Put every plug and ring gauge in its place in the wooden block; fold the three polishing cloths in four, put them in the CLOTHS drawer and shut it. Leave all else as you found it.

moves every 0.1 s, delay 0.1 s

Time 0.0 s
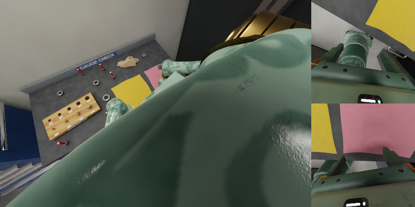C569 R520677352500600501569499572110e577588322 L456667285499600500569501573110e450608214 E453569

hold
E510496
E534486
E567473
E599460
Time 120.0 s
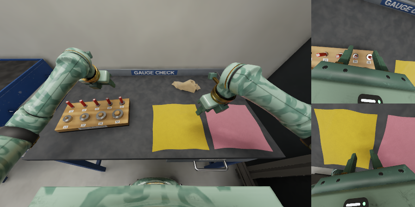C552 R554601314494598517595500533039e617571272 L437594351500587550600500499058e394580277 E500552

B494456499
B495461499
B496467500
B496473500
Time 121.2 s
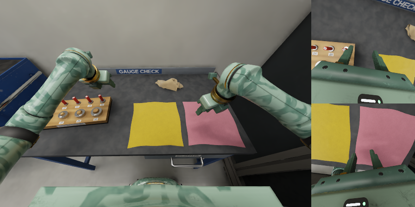C552 R554601314494598517595500533039e617571272 L437594351500587550600500499058e394580277 E500552

R487502513499503500500 L517505483495502500497
R481503519498504499500 L524508477493503501500
R478504522497505499500 L529510472492505501496
R476506523498506499500 L531511470491505500500
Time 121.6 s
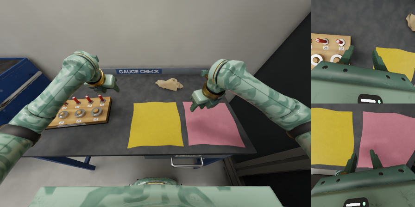C552 R547602322496599513596500527039e609571281 L447597341501591542600501494051e396580278 E500552

R475506522498506499503e470505521 L531511469491504500500
R474507521498505500500 L531511469491504500500
R474507519498505500500 L530511469491504500496
R474508518498505499500 L531511469491503501500e514499511
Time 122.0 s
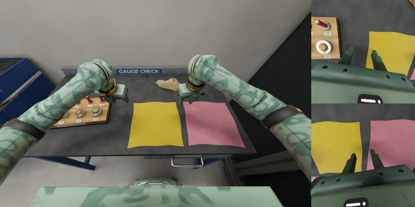C552 R536606331498600509598500519042e595572290 L461603328503595530599500488047e399578282 E500552

R474508518498505499500 L531511469492502501500
R473509517498505500500 L532511468493499500500
R471509516498505500500 L533511466493497500500
R469509516499505500500e463505508 L533510466494497500500
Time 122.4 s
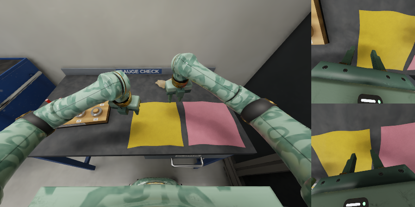C552 R525610338500600505599500512042e584573295 L473607316502598520599500489047e405578287 E500552

R467510515499505500500 L533510466494497500496
R466511514499504501500 L532511466494496500500e528504510
R467512513499504501500 L531512469494496500495e528503508
R471514511499505500500 L528514472494497500500
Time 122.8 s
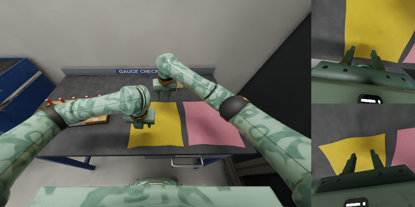C552 R509615345500600502600500505042e563573298 L489613300500599511600500495047e420578293 E500552

R476516510499504500500 L524516476495497500500
R481521509500503500500 L521522480495497499500
R486523507500502501500 L517525485495498499500
R492522504 L511524490496499500500
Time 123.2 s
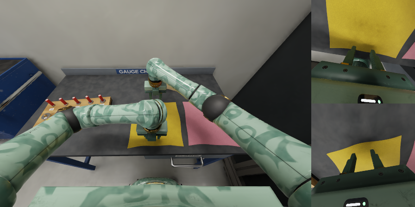C552 R501624349500600499600500500042e550573298 L498623291500600502600500499042e428584292 E500552

R496517502 L506520495498500500500e505519487
R499510501 L503512498
R500503500
hold
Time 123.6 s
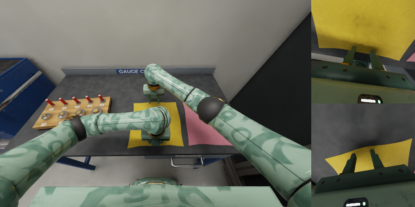C552 R500629350500600500600500500042e548574297 L500629290500600500600500499042e430588288 E500552

L500499499
hold
R500501499 L500501500
R500503499 L500503500
R501504500 L500504500
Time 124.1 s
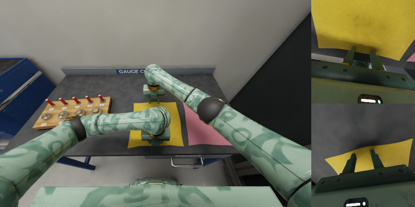C552 R500630350500600500600500500042e548574297 L500629290500600500600500499042e430589288 E500552

R501504500 L500505501
R501505499 L500505501
R500505499 L500505500
R500504499 L500504500
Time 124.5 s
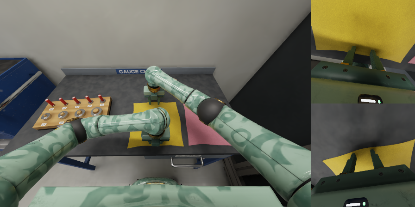C552 R500632350500600500600500500042e548575296 L500632290500600500600500499042e430591286 E500552

R501503499 L500503500
hold
hold
R500503499500501500490 L500502500499500500490
R500503499500501500490 L500502500500500500490
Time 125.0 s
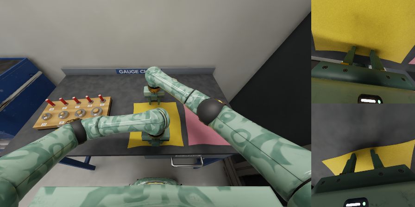C552 R500632350500600500600500500042e548575296 L500632290500600500600500499042e430591287 E500552

L500503500500500500490
hold
R501503500499500500494 L500502500500500500493
hold
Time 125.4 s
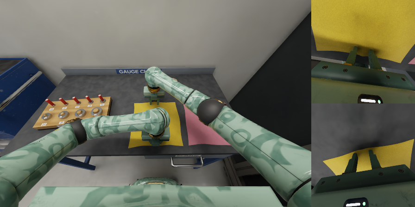C552 R500632350500600501600500499029e548575296 L500632290500600500600500499033e430591287 E500552

hold
hold
R501503500500500500490 L500502500500500500492
R500503500500500500490
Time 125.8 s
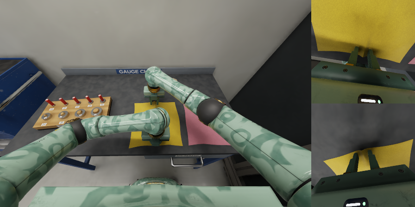C552 R500632350500600500600500499020e548575296 L500632290500600500600500499021e430591287 E500552

hold
hold
R501503499500500500493 L500503499500500500492
hold
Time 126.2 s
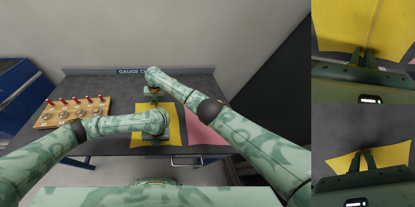C552 R500632350500600500600500499014e548575296 L500632290500600500600500500014e430591286 E500552

hold
hold
R501503500499500500494 L499502500500500500494
hold
hold
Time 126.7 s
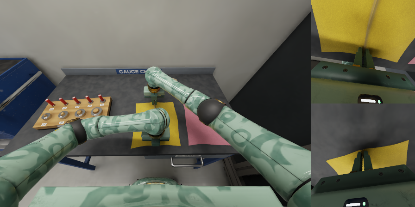C552 R500632350500600500600500499006e548575296 L500632290500600500600500500007e429591286 E500552

hold
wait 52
R500496500 L500496499
R500489500 L500489500
R500481500500500500495 L500481500500500500495e501487510
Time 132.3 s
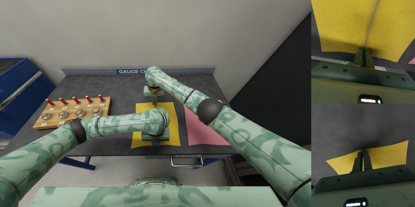C552 R500631350500600500600500499005e548575296 L500630290500600500600500500006e430589288 E500552

R501475499 L499475499e501483513
R500474499 L499474499e501480515
R499474500 L499474500e502478515
R499473500 L498474500
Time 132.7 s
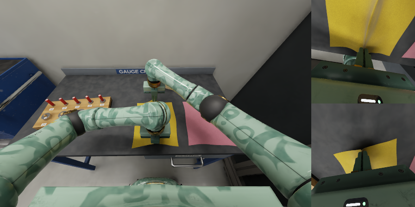C552 R500622350500600500600500499002e550572298 L500621290500600501600500500002e430583292 E500552

R498473499 L497473499
R496474499 L496474499e497467516
R495475499 L494476500
R493478500 L492478500
